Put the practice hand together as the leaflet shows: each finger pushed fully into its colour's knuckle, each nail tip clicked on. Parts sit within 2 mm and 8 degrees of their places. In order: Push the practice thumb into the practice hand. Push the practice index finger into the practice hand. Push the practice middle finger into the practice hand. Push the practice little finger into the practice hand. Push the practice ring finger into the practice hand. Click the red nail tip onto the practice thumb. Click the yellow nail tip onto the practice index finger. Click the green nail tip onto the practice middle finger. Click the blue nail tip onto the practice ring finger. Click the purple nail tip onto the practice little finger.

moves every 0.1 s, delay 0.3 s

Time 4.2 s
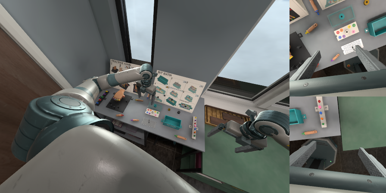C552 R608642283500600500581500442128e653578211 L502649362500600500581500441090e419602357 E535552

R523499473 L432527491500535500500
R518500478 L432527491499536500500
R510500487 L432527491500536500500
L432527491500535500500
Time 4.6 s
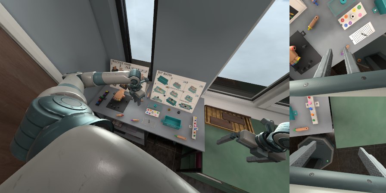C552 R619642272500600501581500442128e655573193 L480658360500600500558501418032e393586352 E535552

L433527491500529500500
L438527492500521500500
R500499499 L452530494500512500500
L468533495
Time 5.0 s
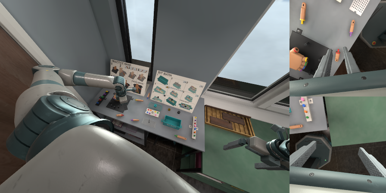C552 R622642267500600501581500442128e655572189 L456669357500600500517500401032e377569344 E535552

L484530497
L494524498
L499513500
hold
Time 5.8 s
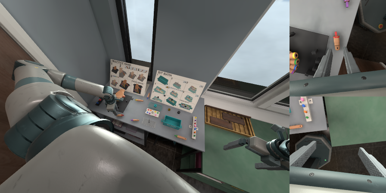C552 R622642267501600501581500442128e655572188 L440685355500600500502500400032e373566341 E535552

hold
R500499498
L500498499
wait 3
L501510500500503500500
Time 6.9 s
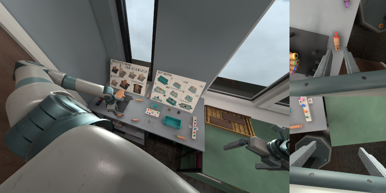C552 R623642267501600501581500442128e655571188 L440688356500600500500500400032e374569341 E535552

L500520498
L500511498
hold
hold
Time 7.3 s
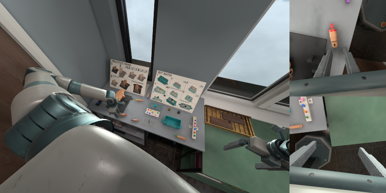C552 R623642267501600501581500442128e655571188 L440698356500600500498500400032e376577340 E535552

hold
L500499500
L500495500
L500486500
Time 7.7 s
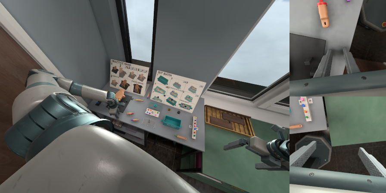C552 R622642267501600501581500442128e655571188 L440699356500600500498500400032e377578340 E535552

L500473499
L499460499
L505451499500499500500
L517448501500497500500
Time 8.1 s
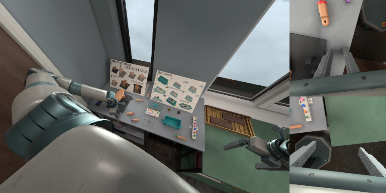C552 R623642267501600501581500442128e655571188 L440697356500600500498500400032e376576340 E535552

L532455503500496499500
L547472505
L553493506499497500500
L545513504
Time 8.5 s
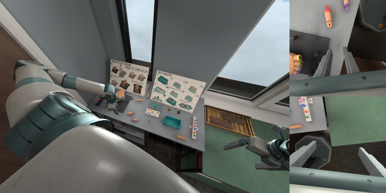C552 R623642267501600501581500442128e655571189 L444680356500600501500501400032e374566341 E535552

L529523503500499500500
L514524501
L504518499
L500510498
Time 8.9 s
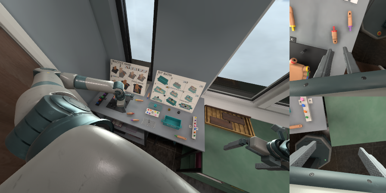C552 R622642267501600500581500442128e655571188 L460678358500600500504500400032e381578345 E535552

hold
hold
hold
L503501503500504500500
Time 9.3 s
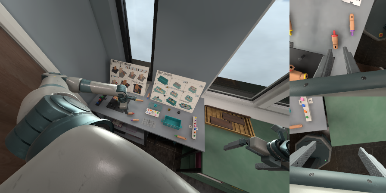C552 R622642267501600501581500442128e655571188 L462684358500600500503500400032e384585345 E535552

L505504506500507500500
L505512506
L502519503500503500500
L500526500
L500529499
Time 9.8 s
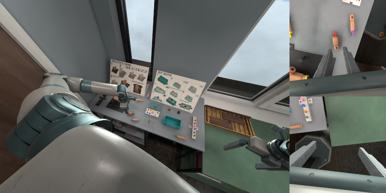C552 R622642267501600501581500442128e655571188 L463686360500600500498500400032e386587345 E535552

L500526499
L500520499
L500511499
L499505499
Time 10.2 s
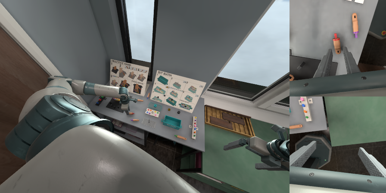C552 R622642267501600501581500442128e655571188 L464694360500600500497500400032e388591345 E535552

hold
hold
hold
L500499499500500500468
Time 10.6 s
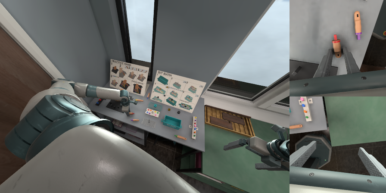C552 R622642267501600501581500442128e655571188 L464699360500600500497500400032e389594344 E535552

hold
hold
hold
L500492500
L500480500
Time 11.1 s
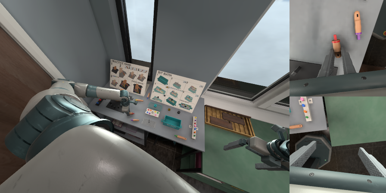C552 R622642267501600501581500442128e655571188 L464699360500600500497500400019e389594344 E535552

L499466500
L499454499
L499452501500489500500
L498457504500471500500
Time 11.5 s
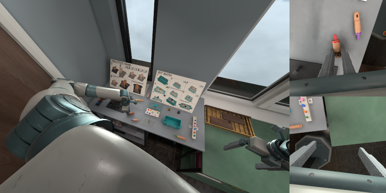C552 R622642267501600501581500442128e655571188 L464697360500600500497500400019e389593344 E535552

L497468510500454500500
L497478515500445500500
L496486520499441500500
L495492522499439500500
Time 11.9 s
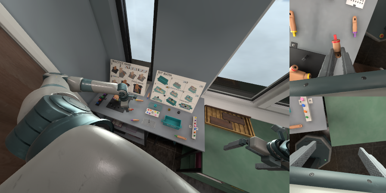C552 R622642267501600501581500442128e655571188 L464681361500600501510500401019e385585346 E535552

L495496524500439500500
L495499524501439500500
L494499524501439500500
L495499524500438500500
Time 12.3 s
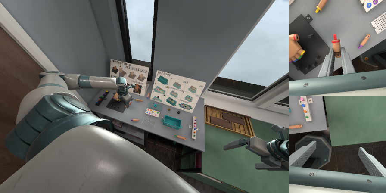C552 R622642267501600501581500442128e655571188 L462675369500600500579500439019e384583345 E535552

L495499526500440500500
L495499529500444500500
L494499528501457500500e507507503
L495499525501475500500e507504505
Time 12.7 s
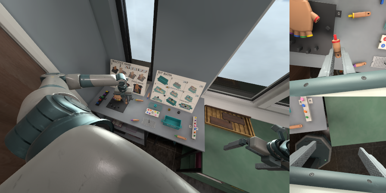C552 R622642267501600501581500442128e655571188 L461675376500600500600500501019e385586345 E535552

L496499518501490500500
hold
hold
hold
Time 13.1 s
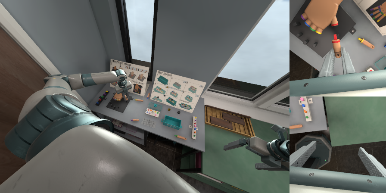C552 R622642267501600501581500442128e655571188 L459675387500600500583500555019e387588346 E535552

hold
L499509500
L498519500500500501500
L499529500
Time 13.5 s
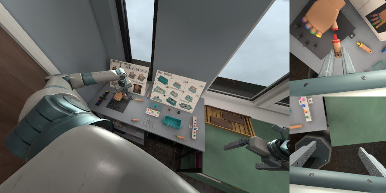C552 R622642267501600501581500442128e655571188 L459675389500600500583500556019e387588346 E535552

L499532499
L499528499501500500500
L499521499
L498512501
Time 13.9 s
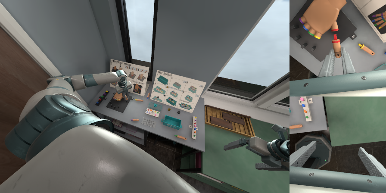C552 R622642267501600501581500442128e655571188 L458680389500600500583500556019e389591346 E535552

L498507502
L497503503
L496501504
L496499506
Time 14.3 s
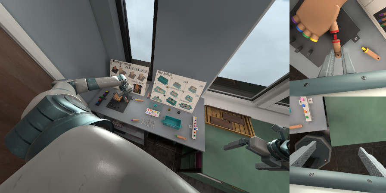C552 R622642267501600501581500442128e655571188 L458689390500600501583500556019e391596344 E535552

L495499507
L495499507
L496499506
L497499504
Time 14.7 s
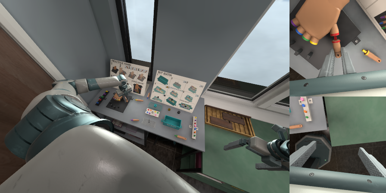C552 R622642267501600501581500442128e655571188 L457690391500600500583500556019e391596344 E535552

L498499503
hold
hold
hold
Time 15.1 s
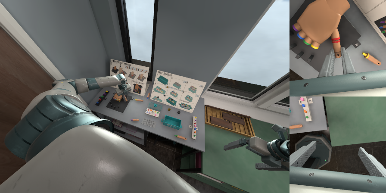C552 R622642267501600501581500442128e655571188 L455690394499600501583500556019e391596345 E535552

L500499500501500500509
hold
L500499500500500500510
L500498499500500500504
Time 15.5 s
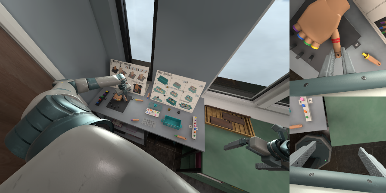C552 R622642267501600501581500442128e655571188 L455690394500600500583500556019e391596345 E535552

hold
hold
L499498499
L499490499
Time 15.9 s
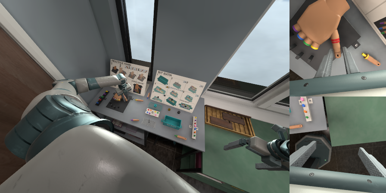C552 R622642267501600501581500442128e655571188 L455690394500600500583500556023e391596345 E535552

L500480499
L504467499500497500500
L510461500500491500500
L528465501500476500500
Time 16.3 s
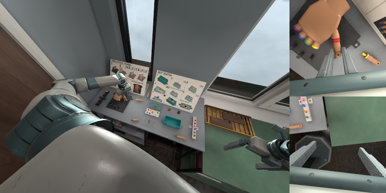C552 R622642267501600501581500442128e655571188 L455688394499600501583500556024e391595345 E535552

L546476501500462500505
L561488502500452499500
L565495504500450499500
L564500503500458500500e558534512
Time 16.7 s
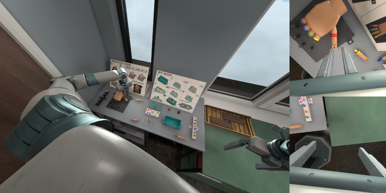C552 R623642267501600501581500442128e655571188 L461676394500600501571500570024e391592347 E535552

L558504502500469500500
L543513501500483500500
L527521500
L513523500
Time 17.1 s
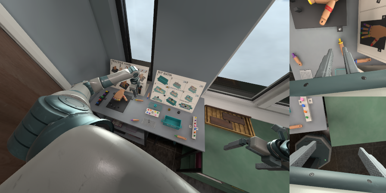C552 R622642267501600500581500442128e655571188 L484675395500600500523500597029e408605350 E535552

L505519500
L500512500501500500500
hold
hold
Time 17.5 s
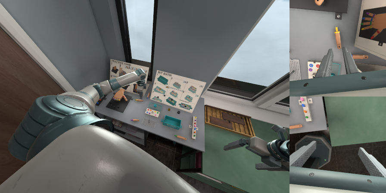C552 R622642267501600501581500442128e654571188 L493682396500600499513501599029e420612351 E535552

hold
L499510501
L499521503
L499530502
L500531501
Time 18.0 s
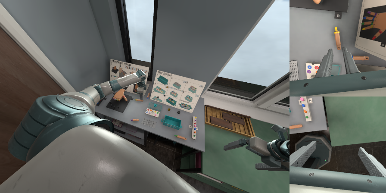C552 R622642267501600501581500442128e654571188 L494684396500600500513500599029e421613351 E535552

L500527499
L500520500
L499510500
L499504499
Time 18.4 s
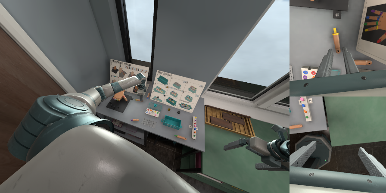C552 R622642267501600501581500442128e655571188 L494695396500600500513500599029e424617348 E535552

hold
hold
hold
L500499499500500500471
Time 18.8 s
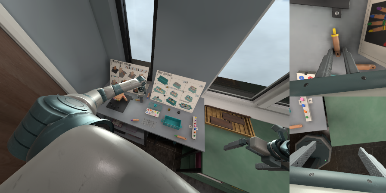C552 R622642267501600501581500442128e654571188 L493699397500600500513500599029e425618348 E535552

hold
hold
hold
L499492500
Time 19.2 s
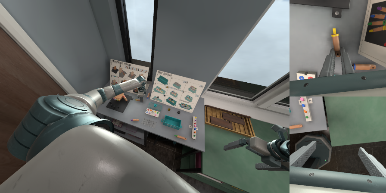C552 R622642267501600501581500442128e655571188 L494699397500600500513500599016e425618348 E535552

L499481500
L499465500
L499451499500501500500e490482512
L489445495500509500500
L473450487499523500500
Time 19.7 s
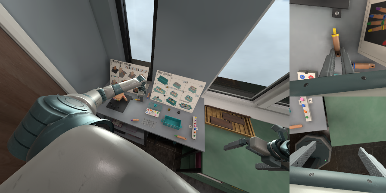C552 R622642267501600501581500442128e654571188 L494695397500600500513500599016e424616348 E535552

L454465478499539500500
L441481472499551500500
L434493469499558500500
L432499468499560500500
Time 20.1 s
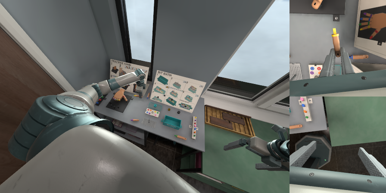C552 R622642267500600501581500442128e654571188 L490679395500600501523499597016e416610351 E535552

L432500468499560501500
L433500468499559501500
L438499470499550501500
L446499474499536500500
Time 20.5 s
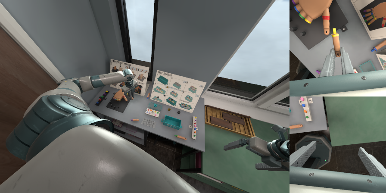C552 R622642267501600501581500442128e655571188 L469675386500600501578499562016e393594347 E535552

L457498479499521500500
L469499484
L481499490
L490499495
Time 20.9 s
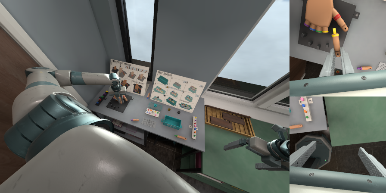C552 R623642267501600501581500442128e655571188 L445675375500600501600500500016e374568341 E535552

hold
hold
hold
hold
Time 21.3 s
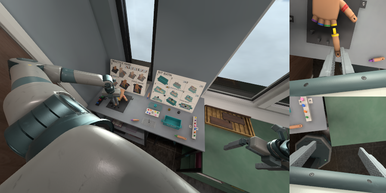C552 R623642267501600501581500442128e655571188 L438675372500600500600500495016e373563341 E535552

hold
L500508499501500500500
L501518499502499500500
L501528498
L500531499
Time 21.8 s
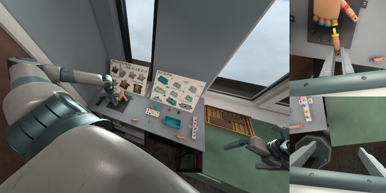C552 R622642267501600501581500442128e655571188 L438675372500600500600500496016e372562341 E535552

L500527500
L500521500
L500512501
L500507502
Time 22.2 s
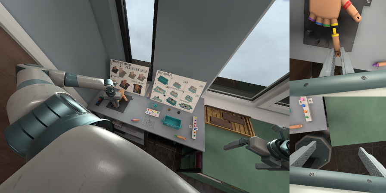C552 R623642267501600501581500442128e655571188 L438685372500600501600500497016e374569340 E535552

L500502504
L500501505
L500500507
L500500508
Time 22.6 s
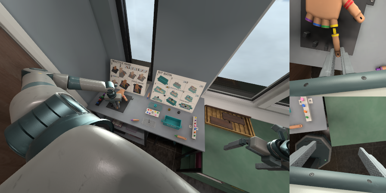C552 R622642267501600501581500442128e655571188 L438689373500600502600500496016e375574340 E535552

L500499508
L500499507
L500499505
L500499503
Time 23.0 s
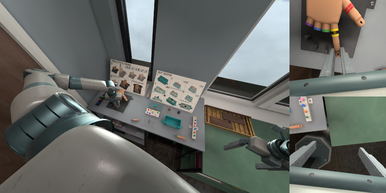C552 R623642267501600501581500442128e655571188 L438690376500600501600500496016e376576340 E535552

hold
hold
hold
L500499500501500500509
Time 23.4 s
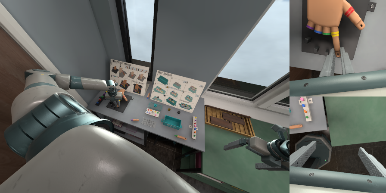C552 R622642267501600501581500442128e655571188 L438690377500600501600500496016e376577340 E535552

hold
L500499500501500500510
L500499500500500499504
hold
L500499498500500500500
